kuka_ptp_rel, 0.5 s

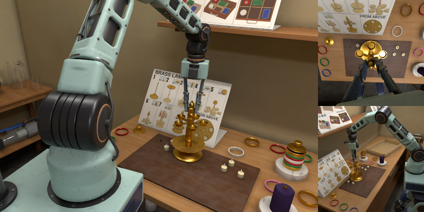R joints -10 39 -31 88 22 59 148, 569 -104 229, 0 0 -100, 9 -100 0, 26. Torso joints 410. Base. Camera -314 -284 624, 86 31 -41, 35 -94 2

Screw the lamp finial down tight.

PTP_REL {A1 -0.06, A2 0.01, A3 -0.05, A4 0.01, A5 -0.01, A6 -0.03, A7 0.11}
GRIP(37.6)
